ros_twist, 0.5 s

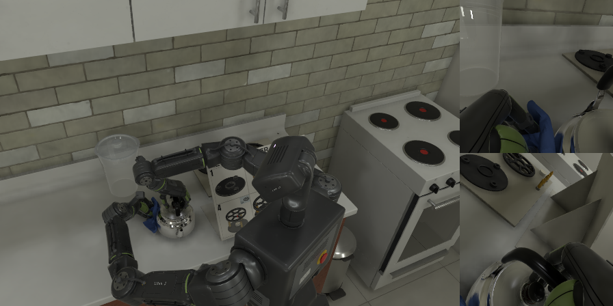R 494 -7 112, 0 3 -100, -35 -93 -3, 32, tips 15 23 124, 21 69 125, 4 71 125, -13 72 122, -28 74 110. L 575 19 33, -35 -58 -73, -86 51 0, 3, tips 7 -34 125, 21 -48 125, 3 -56 128, -13 -47 121, -28 -48 109. Base. Camera -308 676 1206, 49 -60 -63, -75 -66 5

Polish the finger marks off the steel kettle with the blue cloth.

right_twist: {linear: {x: 0.000, y: 0.000, z: 0.000}, angular: {x: 0.00, y: 0.00, z: 0.00}}
right_gripper: {position: 0.039}
right_thumb: {thumb_x: 0.000, thumb_y: 0.000, thumb_z: 0.000}
right_index: {index_x: 0.000, index_y: 0.000, index_z: 0.000}
right_middle: {middle_x: 0.000, middle_y: 0.000, middle_z: 0.000}
right_ring: {ring_x: 0.000, ring_y: 0.000, ring_z: 0.000}
right_little: {little_x: 0.000, little_y: 0.000, little_z: 0.000}
left_twist: {linear: {x: -0.004, y: 0.004, z: 0.033}, angular: {x: 0.00, y: 0.00, z: -0.01}}
left_gripper: {position: 0.000}
left_thumb: {thumb_x: 0.003, thumb_y: -0.020, thumb_z: -0.011}
left_index: {index_x: 0.000, index_y: 0.010, index_z: -0.005}
left_middle: {middle_x: 0.000, middle_y: 0.003, middle_z: -0.002}
left_ring: {ring_x: 0.000, ring_y: 0.000, ring_z: 0.000}
left_little: {little_x: 0.000, little_y: 0.000, little_z: 0.000}
cmd_vel: {linear: {x: 0.000, y: 0.000}, angular: {z: 0.000}}
